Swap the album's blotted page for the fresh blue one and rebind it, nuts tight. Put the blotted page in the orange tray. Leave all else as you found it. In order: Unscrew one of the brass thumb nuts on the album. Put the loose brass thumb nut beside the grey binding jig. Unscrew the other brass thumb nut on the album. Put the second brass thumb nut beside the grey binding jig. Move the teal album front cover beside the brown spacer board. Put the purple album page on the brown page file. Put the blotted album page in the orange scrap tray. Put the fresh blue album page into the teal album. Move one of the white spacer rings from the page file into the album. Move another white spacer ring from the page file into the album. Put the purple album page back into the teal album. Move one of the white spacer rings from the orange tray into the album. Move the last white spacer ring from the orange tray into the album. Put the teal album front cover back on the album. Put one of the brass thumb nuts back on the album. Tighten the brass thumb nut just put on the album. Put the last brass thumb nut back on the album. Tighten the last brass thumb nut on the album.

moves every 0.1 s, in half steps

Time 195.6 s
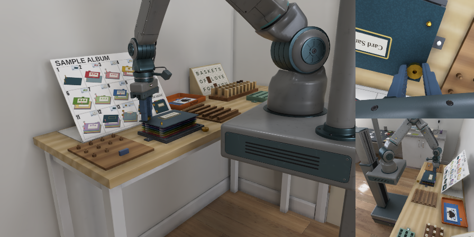C516 R472570485500600502461502408023e510448435

R499500498
R500500500500500500500
hold
hold
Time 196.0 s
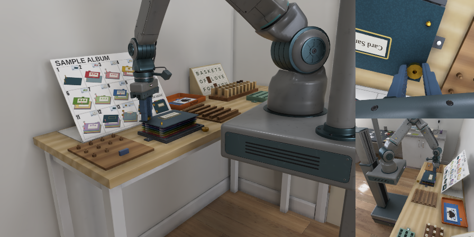C516 R472570485500600502460501408023e510448435

hold
R499502496497446499512
R499504491497396499500
R499504491497370499500
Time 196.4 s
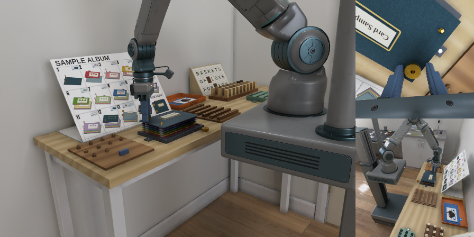C516 R472570484500600500504500400035e511446439

R502502496500370500500
R503500501500370500500
R501498502498372501500
R501498502498372501500
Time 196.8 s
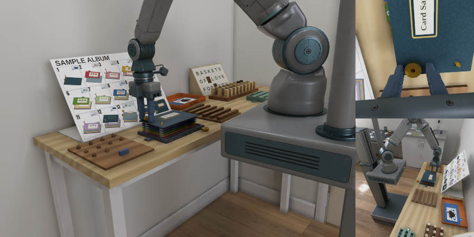C516 R472570484500600500581500441035e514443448

R499498503499372503500
R501498502501372502500
R501500502500372500500
R500500500500372500500
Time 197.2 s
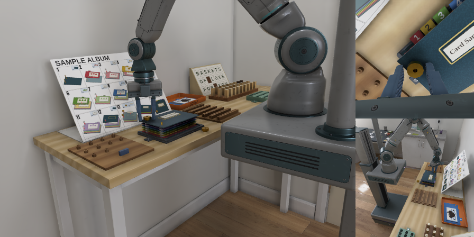C516 R472570484500600500596500527035e518441457

R501498502500372500500
R501498502500372500500
R501498502500372500500
R499500503500374500500
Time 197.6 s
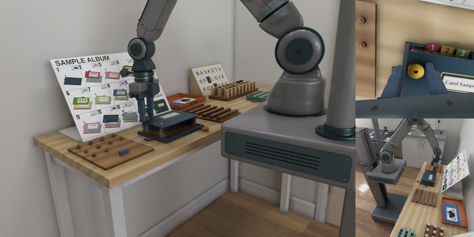C516 R472570484500600500539500592035e521440465

R501500502500374500500
R501500502500372500500
R500498500500372500500
R501498502500372500500
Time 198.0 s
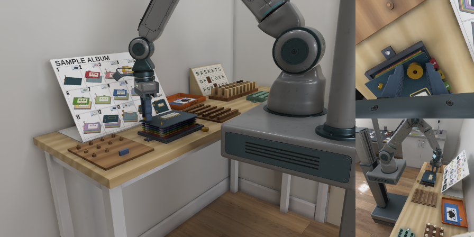C516 R472570484500600500453500588035e525441474

R501498502500372500500
R499500503500374500500
R498500501502374499500
R500500500502372499500
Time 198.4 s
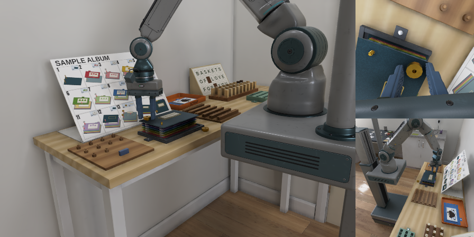C516 R472570484500600500402500518035e528443483

R500498500500388500465
R501500502500472500500
R500500500498564501500
R499500498500618500500
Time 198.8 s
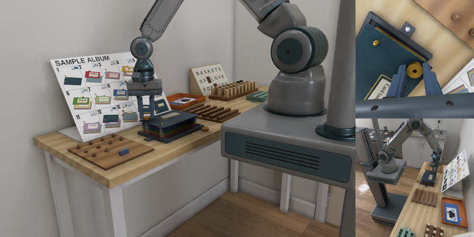C516 R472569484500600500401500515025e529444485

R499502498500628500500
R499502498501628502500
R499502498501628502500
R499502498500628500500
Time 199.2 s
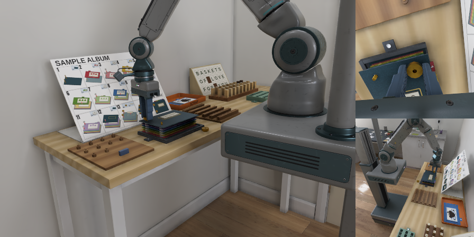C516 R472569484500600500450500587025e526441476

R501502497500628500500
R499502496500628500500
R499502496500628500500
R499502496500628500500
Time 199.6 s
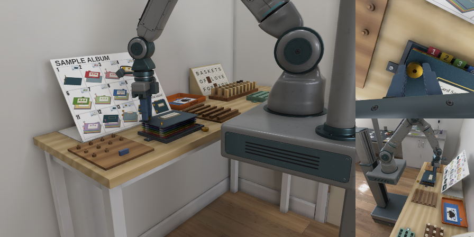C516 R472569484501600500537500593025e522440468

R499502496500628500500
R499502496500628500500
R499504496500628500500
R499504496500628500500
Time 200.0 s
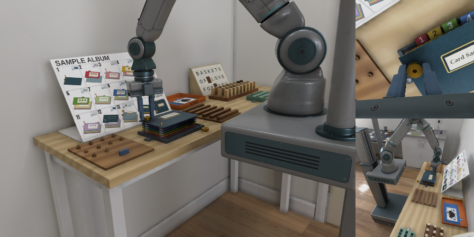C516 R472569485500600500596500529025e519441459

R499504496500628500500
R499504496500628500500
R499504496499628498500
R499504496499628498500
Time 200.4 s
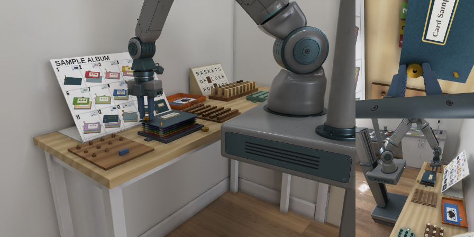C516 R472569485500600500583500444025e516442451

R500506493499628498500
R500506493499628498500
R500506493499628498500
R500506493499628498500
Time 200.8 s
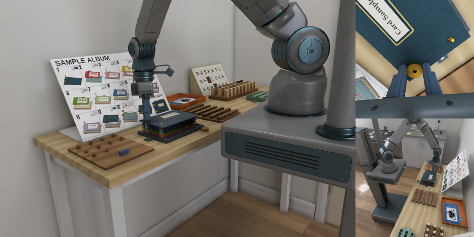C516 R472569485500600501507501400025e512445442

R500506493497620499500
R500506493497578499500
R500506493497532499500
hold
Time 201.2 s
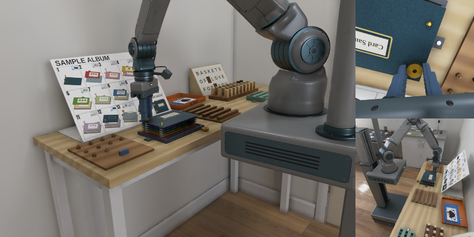C516 R472569485500600501462501408025e510448436

hold
R500500500500500500500
hold
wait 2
R500500500500500500500
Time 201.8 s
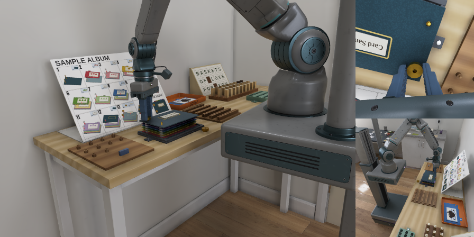C516 R472569485500600501461501408025e510448436

hold
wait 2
R500500500500490500510
R499502496497446499500
R500506493497402499500
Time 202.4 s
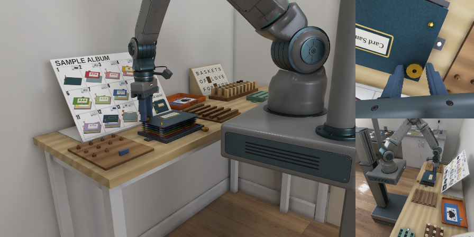C516 R472569485500600500474500403035e510447437

R501504497500378500500
R502500499501372502500
R501498502501372502500
R501498502500372500500
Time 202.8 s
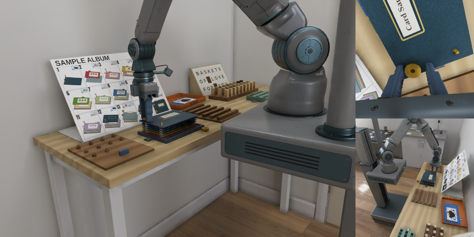C516 R472570484500600500557500418035e514443446

R500500500500372500500
R500498500498372501500
R501498502498372501500
R499498503500372500500
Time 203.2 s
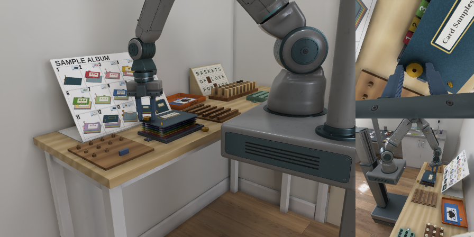C516 R472570484500600500600500493035e517441455

R500500500500372500500
R500500500500372500500
R501500502500372500500
R501498502500374500500
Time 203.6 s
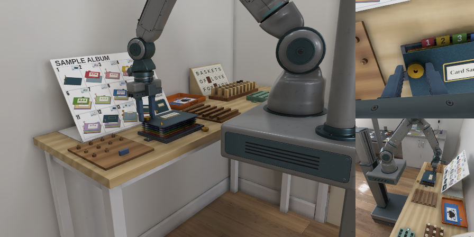C516 R472570484500600500567500574035e521440463

R501500502500374500500
R501500502500372500500
R501500502500372500500
R501500502500372500500
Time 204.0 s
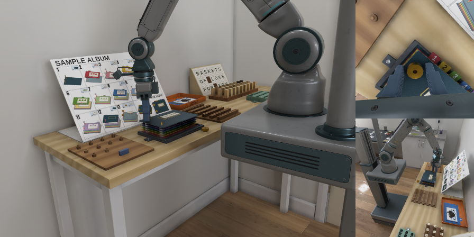C516 R472570484500600500484500599035e524441472

R501500502500372500500
R500500500500372500500
R498498501500374500500
R500500500500374500500
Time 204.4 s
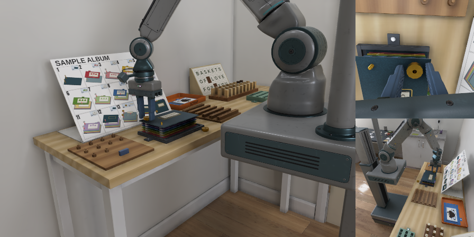C516 R472570484500600500413500550035e527442481

R501500502502372499500
R501500502502388499465
R500500500500472500500
R500500500498564501500
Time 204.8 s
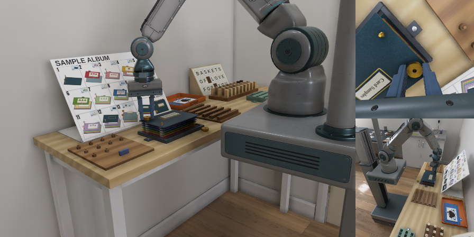C516 R472570484500600500401500487024e530444487

R499500498498618501500
R499500498500628500500
R499500498500628500500
R499500498500628500500
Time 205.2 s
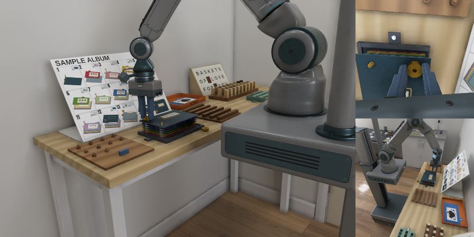C516 R472570484500600500424500565023e527442479

R497502499500628500500
R497502499501628502500
R496502498501628502500
R496502498500630500500
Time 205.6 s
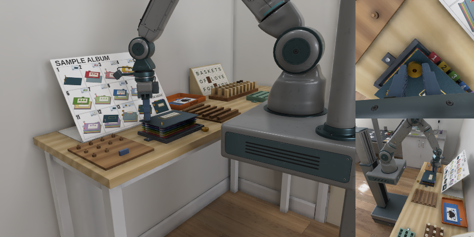C516 R472570484500600500504500600023e523441470

R497502499500630500500
R497502499500628500500
R497502499500628500500
R498502501500628500500
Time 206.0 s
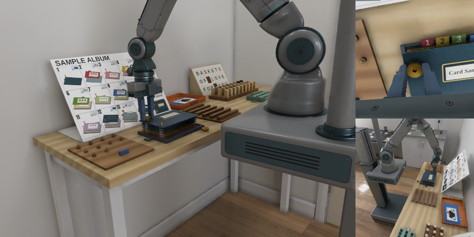C516 R472570484500600500580500559023e520440462

R500504500500628500500
R500504500500628500500
R500504500500628500500
R502504499500630500500
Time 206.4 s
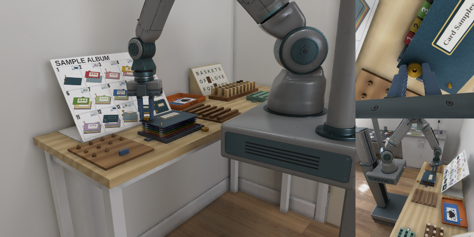C516 R472570485500600500597500474023e517441454

R502504499499630498500
R502504499499628498500
R502506499499628498500
R503506498499628496500
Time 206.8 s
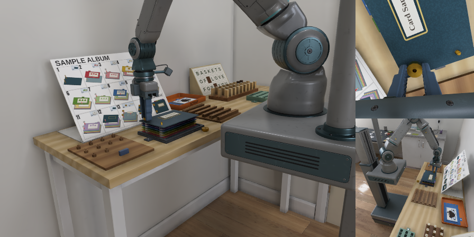C516 R472570485499600500540500408023e513444445

R503506498498628497500
R503506498498620497500
R502506496499578498500
R502506496499532498500
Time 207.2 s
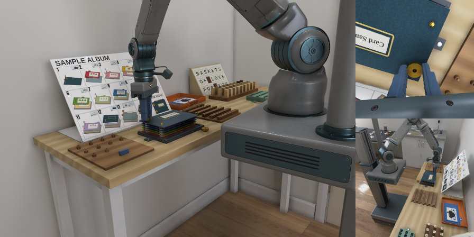C516 R472570485499600500465500406023e510447437

R502506496499506498500
hold
hold
R500500500500500500500
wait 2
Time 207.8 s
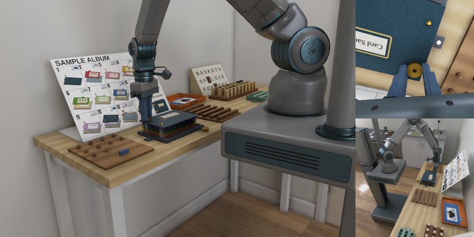C516 R472570485499600500461500408023e510448436

hold
R501502497499448498512
R502504496499398498500
R502504496500372500500
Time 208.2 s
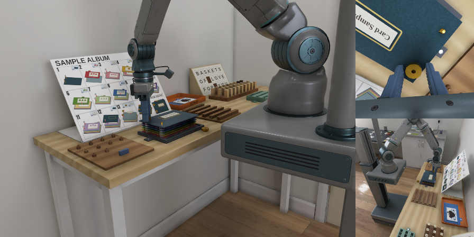C516 R472570485501600500505500400035e511446440

R502500499499372503500
R500498500499372503500
R501498504501372502500
R501500502500372500500
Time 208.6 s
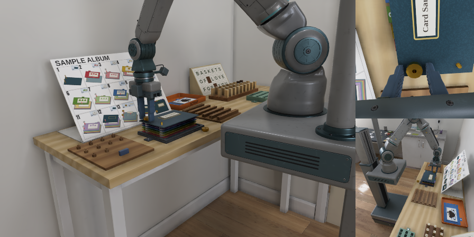C516 R472570485500600500581500441035e515443449

R501500502500372500500
R501500502500372500500
R501498502500372500500
R499498498500372500500
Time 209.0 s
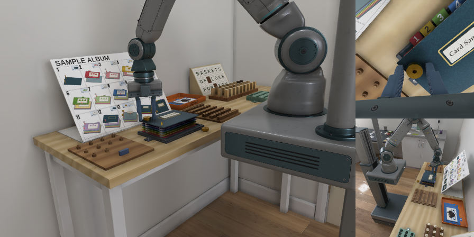C516 R472570484500600500596500527035e518441457

R499498498500372500500
R500500500500372500500
R501500502500372500500
R501500502500374500500
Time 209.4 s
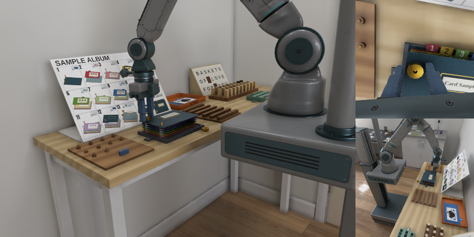C516 R472570484500600500539500592035e521441466

R501500502500374500500
R500500500500372500500
R500500500500372500500
R500500500500372500500
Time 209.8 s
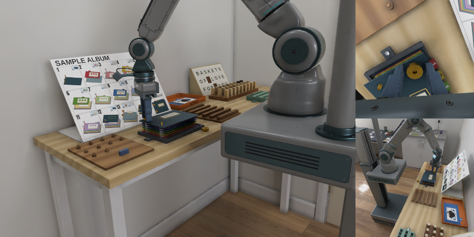C516 R472570484500600500453500588035e525441474

R501500502499372498500
R501498502502372499500
R499498503500374500500
R500500500500374500500
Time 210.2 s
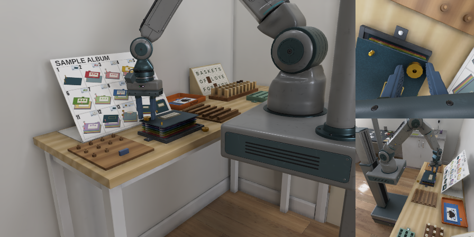C516 R472570484500600500402500518035e528443483

R498500501500390500465
R500500500500470500500
R499500498500562500500
R501500497500616500500
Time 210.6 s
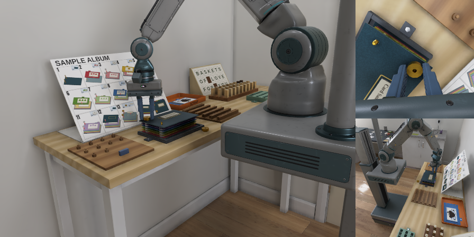C516 R472570484500600500401500515025e529444486

R501500497500628500500
R501500497500630500500
R499500498500630500500
R499500498500630500500
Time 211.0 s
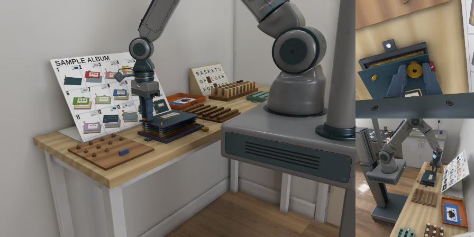C516 R472570484501600500450500587025e526442477

R499502498501628502500
R499502498501628502500
R499502498500628500500
R499502498500630500500
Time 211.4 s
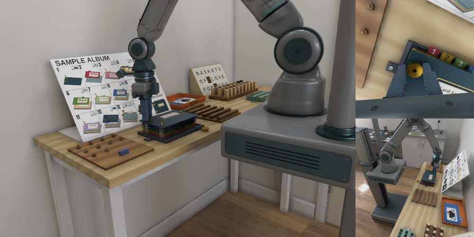C516 R472570484500600500537500593025e523441468

R499502498500628500500
R499502498500628500500
R499502498500628500500
R499502498500628500500
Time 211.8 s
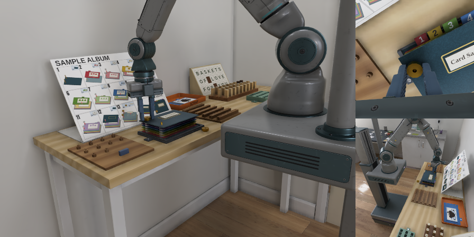C516 R472570484500600500596500529025e519441460

R499504498500628500500
R499504498500628500500
R501504497500628500500
R501504497499628498500
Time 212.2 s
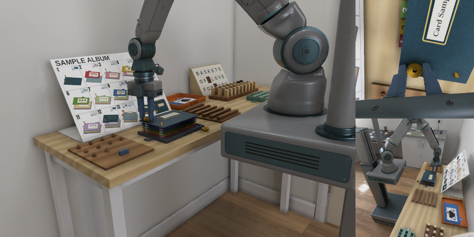C516 R472570485500600500583500444025e516442451

R501504497499628498500
R501504497499628498500
R502506496499628498500
R502506496499628498500
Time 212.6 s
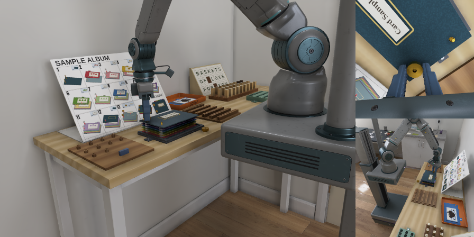C516 R472570485499600501508501400025e512445442

R502506496498620497500
R502506496498578497500
R502506496499532498500
hold
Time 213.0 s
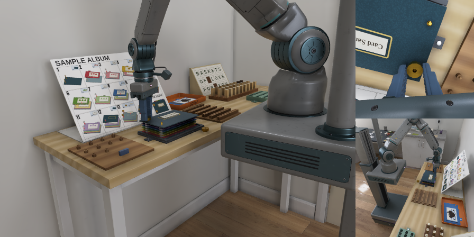C516 R472570485500600501462501407025e510448436

R501506494497500499500
hold
hold
R500500500500500500500
hold
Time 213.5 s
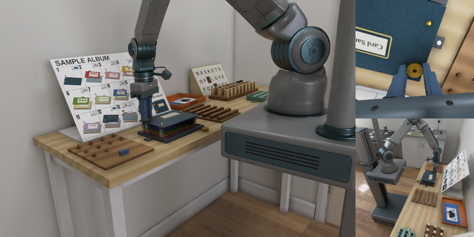C516 R472570485500600501461501408025e510448436

hold
hold
R501502497499448498510
R501504494498398501500
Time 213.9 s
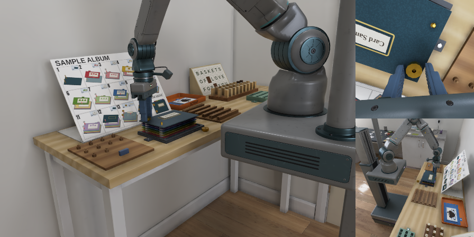C516 R472570485500600500482500402035e510447437

R502504496498372501500
R503500501501372502500
R501500502500372500500
R501498502500372500500
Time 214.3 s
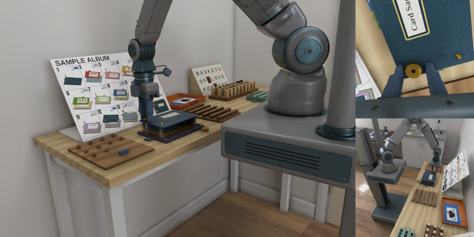C516 R472570484500600500566500425035e514444446

R501498502500372500500
R500498500499372503500
R500500500498372501500
R501500502500372500500
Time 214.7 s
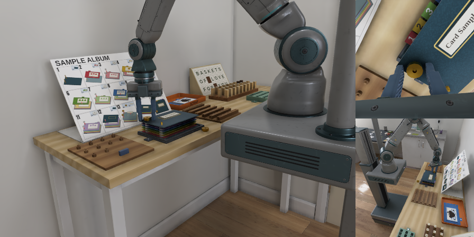C516 R472570484500600500600500504035e517441455

R500498500500372500500
R500498500500372500500
R499500503500372500500
R501500502500372500500
